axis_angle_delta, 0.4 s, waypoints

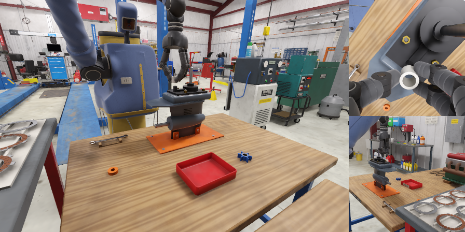R 587 50 312, -1 -1 -100, 82 57 -1, 16, tips 0 -20 176, 15 19 179, -15 19 178. Camera 1212 -310 384, -81 47 -33, 50 87 2

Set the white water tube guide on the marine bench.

position: 3.8 -5.6 0.1; rotation: 0.01 0.01 1.00 14.5; gripper: 0.2; thumb: 0.0 0.8 -0.2; index: 0.0 -0.7 -0.2; middle: 0.0 -0.5 -0.2
